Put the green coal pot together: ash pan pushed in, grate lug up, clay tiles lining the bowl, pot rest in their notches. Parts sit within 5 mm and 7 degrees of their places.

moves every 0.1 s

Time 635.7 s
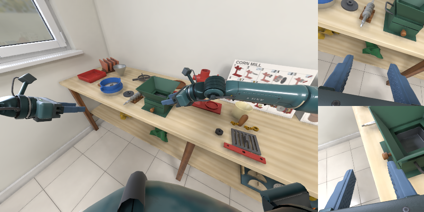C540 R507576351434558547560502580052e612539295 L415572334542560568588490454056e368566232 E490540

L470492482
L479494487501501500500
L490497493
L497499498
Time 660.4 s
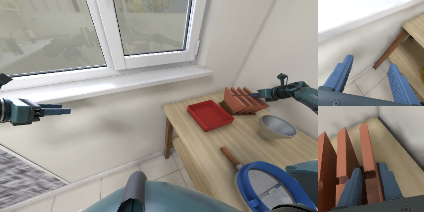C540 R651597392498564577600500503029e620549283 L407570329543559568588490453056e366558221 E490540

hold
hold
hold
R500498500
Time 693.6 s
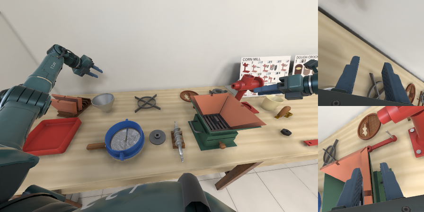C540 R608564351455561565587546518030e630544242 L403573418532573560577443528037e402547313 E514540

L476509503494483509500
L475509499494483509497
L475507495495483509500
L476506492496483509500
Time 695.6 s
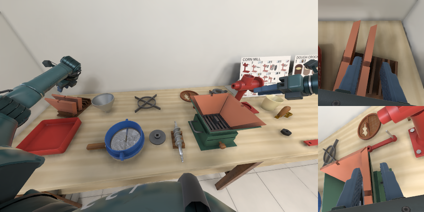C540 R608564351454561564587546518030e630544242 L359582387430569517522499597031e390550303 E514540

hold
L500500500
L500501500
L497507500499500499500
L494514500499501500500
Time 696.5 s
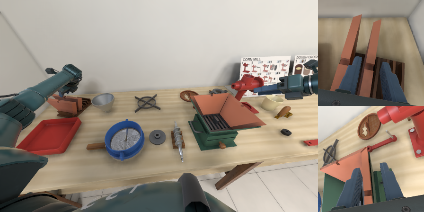C540 R608564351454561565587546518030e630544242 L355591387430569516522501597031e392554303 E514540

L494517502
L496512501
L498506500
hold
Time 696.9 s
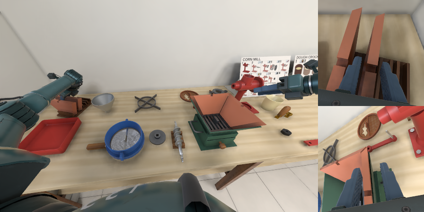C540 R608564351454561564587546518030e630544242 L352598388430569516522501597031e393555304 E514540

hold
L500499500500500500469
hold
hold
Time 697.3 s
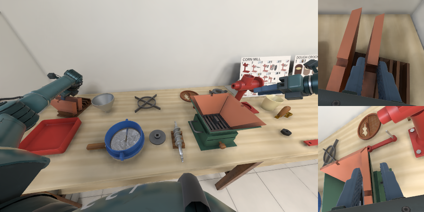C540 R608564351454561565587546518030e630544242 L352598388430569516522501597016e393555304 E514540

hold
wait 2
L500499500
L500490500
L500479500
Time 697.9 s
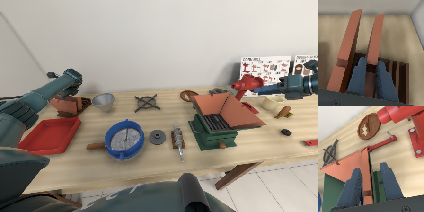C540 R608564351455561564587546518030e630544241 L352596388430569515522501597016e393555303 E514540

L500465500
L500456500
L500452500
L502452500
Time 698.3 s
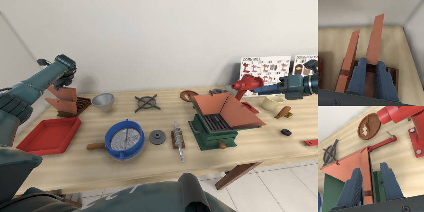C540 R608564351454561564587546518030e630544242 L352578388430570515522501597016e392549304 E514540

L508455498501503501500e495483499
L517458497501506501500e491484493
L532468494501511502500
L547478492501516503500
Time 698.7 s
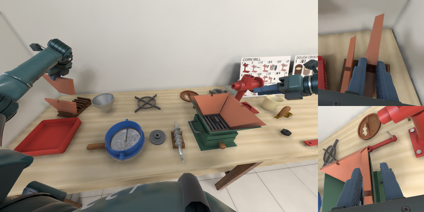C540 R608564351454561564587546518030e630544242 L362563386431568524533500594016e388544301 E514540

L555486490501519504500
L557489489502520504500
L557492490502520504500
L557492490501520504500
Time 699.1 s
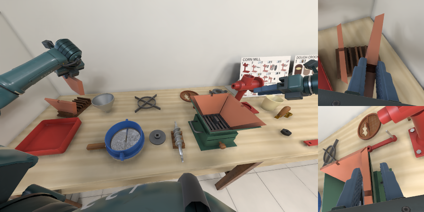C540 R608564351454561564587546518030e630544242 L385559382437563545559501581016e382544294 E514540

L557493490501519503500
L558493489501519503500
L558494488502520503500
L559494487502520504500
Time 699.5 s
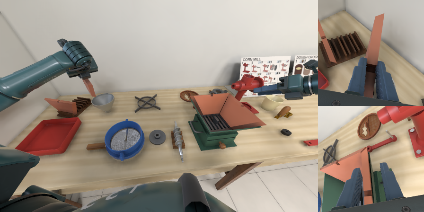C540 R608564351454561564587546518030e630544242 L408556377450560562579502562016e382545294 E514540

L559495486501520504500
L559495485501520503500
L558495484501520503500e509499511
L558495483501520503500e509498512
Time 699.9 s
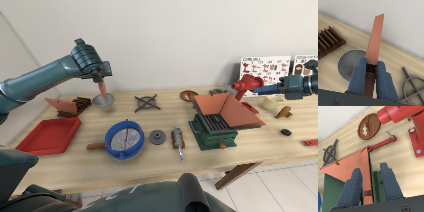C540 R608564351454561564587546518030e630544242 L432554370466557575593506537016e385545297 E514540

L559496482501520503500
L559496481501520503500
L557496480501520503500
L556496479501520503500
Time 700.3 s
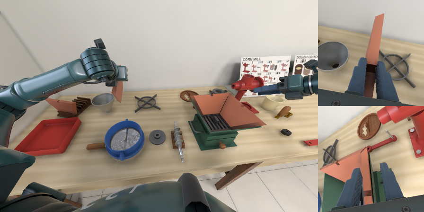C540 R608564351454561564587546518030e630544242 L456553362486555582599510510016e391545304 E514540

L556497478501520503500
L556497478501520503500
L555498477501520503500e526497519
L554498476501520503500
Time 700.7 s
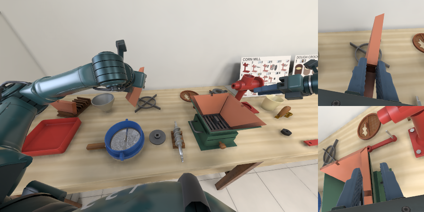C540 R608564351455561564587546518030e630544242 L476552353505554584598514485016e401545312 E514540

L554497476501520503500
L554497475501520503500
L554497475501520504500
L555497475501520504500
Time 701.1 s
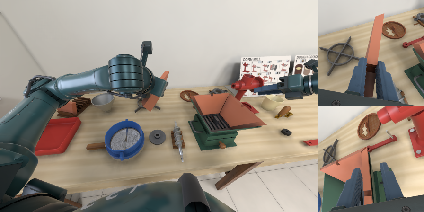C540 R608564351455561564587546518030e630544242 L501551341529555579587520455016e415545320 E514540

L555497475502519504500
L555497475502519504500e541492511
L555496475503519505500e541490509
L555495475503519505500e540489507
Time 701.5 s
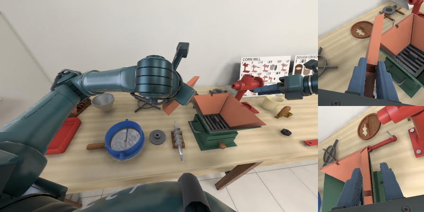C540 R608564351455561564587546518030e630544242 L522551332543555571573526436016e432542324 E514540

L554495475503519506500
L554496476504519506500
L553495477505519506500
L552494478505518506500
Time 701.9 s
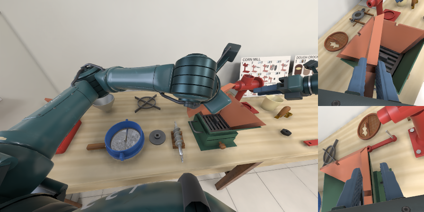C540 R608565351455561564587546518030e630544242 L547550321558556559547536420016e449538325 E514540

L552494478505518507500
L552496478505518507500
L549499479506517506500
L544502481505515506500
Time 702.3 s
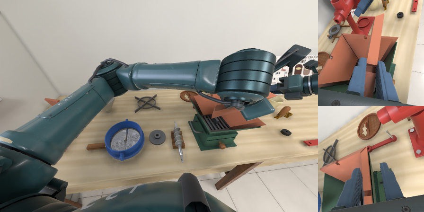C540 R608564351455561564587546518030e630544242 L566549312565558549525545414016e466534322 E514540

L533506486504512504500
L522509491503508503500
L510508497
hold
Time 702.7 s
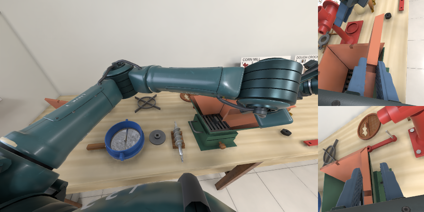C540 R608564351454561564587546518030e630544242 L576553308567560543512549414016e473534320 E514540

hold
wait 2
L500508500501501500500
L501518501
L502526501501501500500
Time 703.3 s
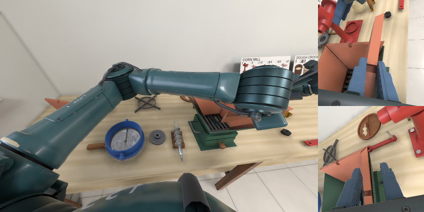C540 R608564351454561564587546518030e630544242 L576556308568560543511550414016e473536320 E514540

L502527502501501500500
L500528502
L499528504
L499527505
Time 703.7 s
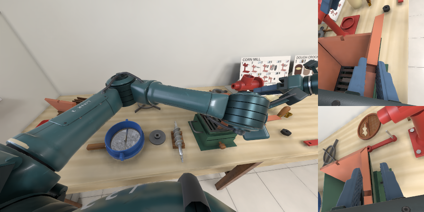C540 R608564351454561564587546518030e630544242 L577568309568559543510550414016e472543320 E514540

L499524506
L498520506
L498515505
L499511504
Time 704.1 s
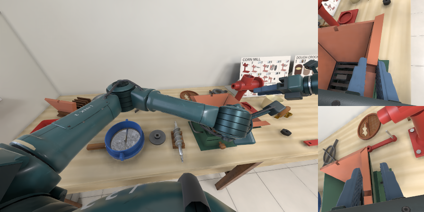C540 R608564351454561564587546518030e630544242 L576577312568559543510550414016e470548321 E514540

L500508503
L499506502
L499504502
hold
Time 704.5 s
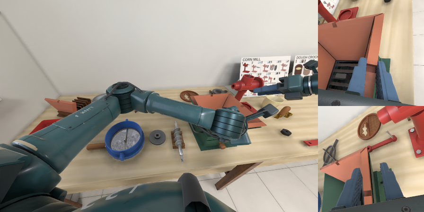C540 R608564351454561564587546518030e630544242 L576580313568559543510551414016e469550321 E514540

L500501500
hold
hold
L500499500500500500500
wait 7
L500500500500500500514
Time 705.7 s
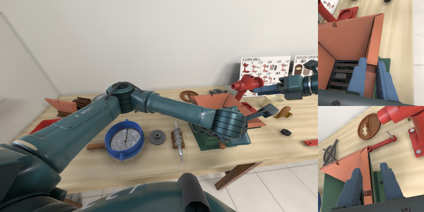C540 R608564351454561564587546518030e630544242 L576580313568560543510551414016e469550321 E514540

hold
hold
hold
L499498499
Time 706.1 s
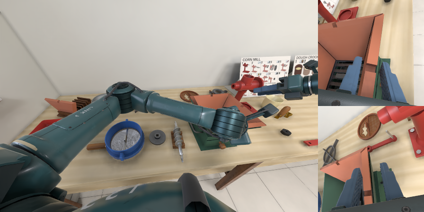C540 R608564351454561565587546518030e630544242 L576580313568560543510551414030e470550321 E514540

L496489497
L493479496
L491472495
L488470496500499499500
